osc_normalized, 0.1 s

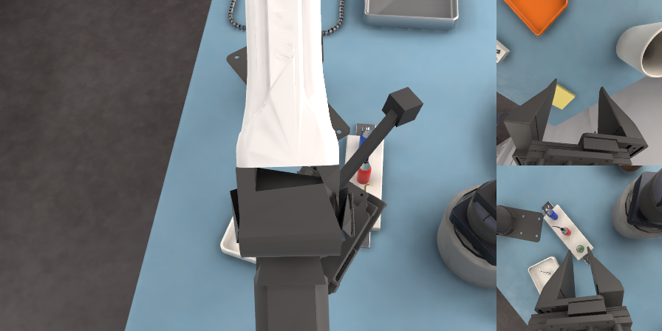R 97 -99 907, -46 -17 -87, -35 94 1, 28. L 397 296 959, -3 2 -100, 0 100 2, 75. Camera 334 140 1470, -24 -50 -83, -85 52 -7

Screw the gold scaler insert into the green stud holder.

[-0.004, 0.005, 0.000, 0.002, 0.002, 0.278, 0.26, 0.000, 0.000, 0.000, 0.000, 0.000, 0.000, -1.00]
